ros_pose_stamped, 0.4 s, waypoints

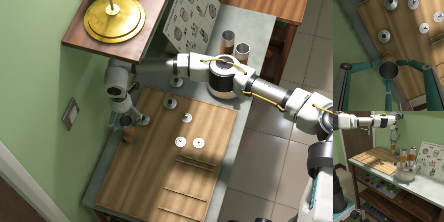R 726 -213 159, 0 0 -100, -54 84 0, 47, tips 0 -30 198, 26 15 199, -26 15 199. Base. Camera 277 490 1747, 17 -44 -88, -96 -29 -4
pose: {position: {x: 0.7260, y: -0.2135, z: 0.1588}, orientation: {x: -0.279, y: 0.960, z: 0.001, w: 0.001}}
gripper: {position: 0.0469}
thumb: {thumb_x: 0.0000, thumb_y: -0.0297, thumb_z: 0.1983}
index: {index_x: 0.0259, index_y: 0.0152, index_z: 0.1989}
middle: {middle_x: -0.0260, middle_y: 0.0149, middle_z: 0.1987}
base: {forward: 0.0000, left: 0.0000, turn_left: 0.000}

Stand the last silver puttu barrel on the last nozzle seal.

pose: {position: {x: 0.6832, y: -0.2627, z: 0.2241}, orientation: {x: -0.277, y: 0.961, z: 0.001, w: 0.002}}
gripper: {position: 0.0322}
thumb: {thumb_x: 0.0000, thumb_y: -0.0175, thumb_z: 0.1952}
index: {index_x: 0.0089, index_y: 0.0042, index_z: 0.1938}
middle: {middle_x: -0.0098, middle_y: 0.0055, middle_z: 0.1944}
base: {forward: 0.0001, left: 0.0001, turn_left: 0.000}
